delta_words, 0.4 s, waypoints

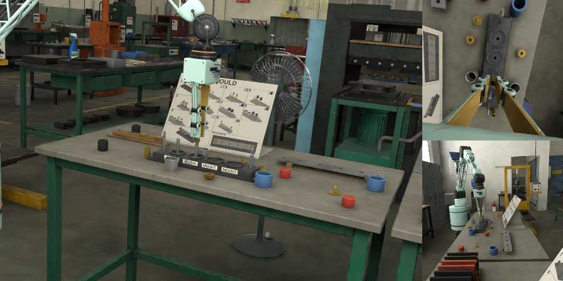R -17 357 1643, 0 100 0, -44 0 -90, 17. Base. Camera 481, 2 23 97, 100 -8 0

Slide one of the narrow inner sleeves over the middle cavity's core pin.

R down 11 close 8
